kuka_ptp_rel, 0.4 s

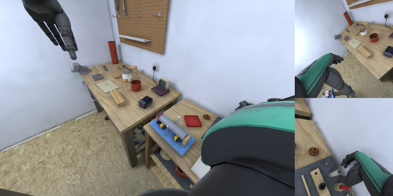R joints 19 114 -90 81 51 8 87, 146 -773 125, 0 0 -100, 64 -77 0, 28, tips 15 25 125, 23 68 125, 7 69 125, -10 40 66, -22 39 59. L joints 101 12 -57 82 58 -110 57, 497 -7 544, 0 0 -100, -100 0 0, 96, tips 15 12 123, 21 -106 124, 4 -106 125, -13 -107 122, -28 -104 102. Torso joints 403. Base. Head -30 38. Camera 79 -43 625, 68 -39 -62, -50 -87 1

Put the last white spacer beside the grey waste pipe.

R: PTP_REL {A1 6.69, A2 -3.44, A3 -5.06, A4 -2.30, A5 1.52, A6 -1.33, A7 -4.11}
R: GRIP(28.1)
L: PTP_REL {A1 -0.05, A2 0.14, A3 0.06, A4 0.14, A5 0.03, A6 -0.02, A7 -0.01}
